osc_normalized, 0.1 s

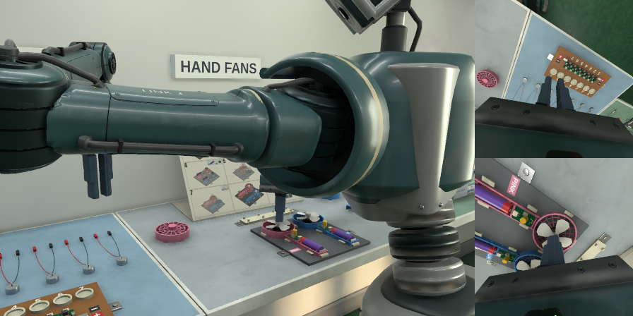R 345 -165 52, 1 0 -100, 87 50 1, 0. L 378 328 233, 1 0 -100, 0 100 0, 12. Base. Camera -189 625 417, 64 -74 -21, -75 -66 1

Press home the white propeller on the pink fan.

[0.000, 0.000, 0.000, 0.000, 0.000, 0.000, 1.00, 0.000, 0.000, 0.000, 0.000, 0.000, 0.000, 0.79, 0.000, 0.000, 0.000]
